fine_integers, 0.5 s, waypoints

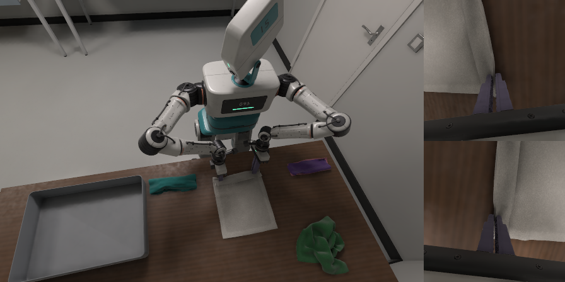R 344 -116 823, 20 10 -98, 98 1 20, 4. L 332 79 819, 33 -10 -94, -94 -1 -34, 7. Base. Camera 718 -305 1888, -49 15 -86, 19 98 6
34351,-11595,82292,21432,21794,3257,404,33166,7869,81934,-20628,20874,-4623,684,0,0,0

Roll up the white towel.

33753,-11616,83494,21972,22219,2325,166,33002,7983,83413,-21989,21903,-2597,740,3,3,1
